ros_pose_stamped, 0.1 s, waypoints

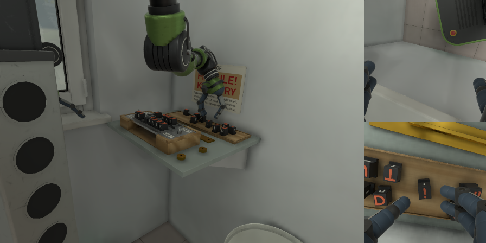R 521 -243 69, 0 4 -100, 12 99 4, 40, tips 0 -29 145, 12 28 147, -12 28 147. L 154 193 52, 32 -11 -94, -88 32 -34, 126, tips 0 75 145, 12 -74 147, -12 -74 147. Base. Camera -312 -472 309, 87 37 -31, 41 -91 4
right_pose: {position: {x: 0.5215, y: -0.2432, z: 0.0694}, orientation: {x: -0.061, y: -0.998, z: -0.019, w: 0.000}}
right_gripper: {position: 0.0400}
right_thumb: {thumb_x: 0.0000, thumb_y: -0.0291, thumb_z: 0.1454}
right_index: {index_x: 0.0115, index_y: 0.0281, index_z: 0.1471}
right_middle: {middle_x: -0.0115, middle_y: 0.0279, middle_z: 0.1469}
left_pose: {position: {x: 0.1537, y: 0.1930, z: 0.0519}, orientation: {x: -0.564, y: 0.807, z: -0.141, w: 0.102}}
left_gripper: {position: 0.1261}
left_thumb: {thumb_x: 0.0000, thumb_y: 0.0752, thumb_z: 0.1454}
left_index: {index_x: 0.0115, index_y: -0.0741, index_z: 0.1465}
left_middle: {middle_x: -0.0115, middle_y: -0.0741, middle_z: 0.1465}
base: {forward: 0.0000, left: 0.0000, turn_left: 0.000}

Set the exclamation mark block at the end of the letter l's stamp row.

right_pose: {position: {x: 0.5215, y: -0.2432, z: 0.0394}, orientation: {x: -0.061, y: -0.998, z: -0.019, w: 0.001}}
right_gripper: {position: 0.0236}
right_thumb: {thumb_x: 0.0000, thumb_y: -0.0211, thumb_z: 0.1454}
right_index: {index_x: 0.0115, index_y: 0.0185, index_z: 0.1471}
right_middle: {middle_x: -0.0115, middle_y: 0.0185, middle_z: 0.1469}
left_pose: {position: {x: 0.1533, y: 0.1930, z: 0.0519}, orientation: {x: -0.564, y: 0.807, z: -0.141, w: 0.102}}
base: {forward: -0.0001, left: -0.0003, turn_left: 0.000}
